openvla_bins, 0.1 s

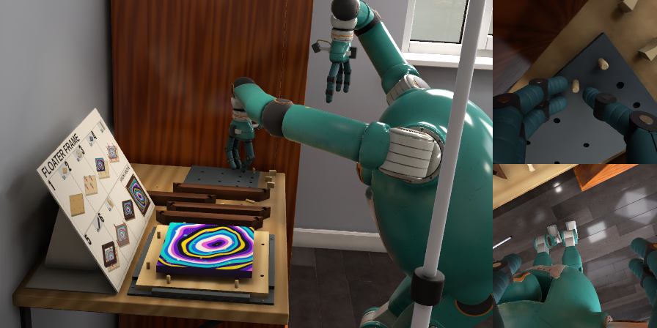R 252 -203 1799, -5 93 37, 40 -32 86, 113, tips 0 -65 145, 12 64 147, -12 65 146. L -19 4 1910, -5 93 37, 63 32 -71, 15, tips 0 17 146, 12 -16 146, -12 -15 147. Base. Camera 736, 5 -93 -36

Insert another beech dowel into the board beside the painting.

128 128 128 128 128 128 227 128 128 128 128 128 128 128 128 128 128 128 128 128 128 128 30 128 128 128 128 128 128 128 128 128 128 128 128
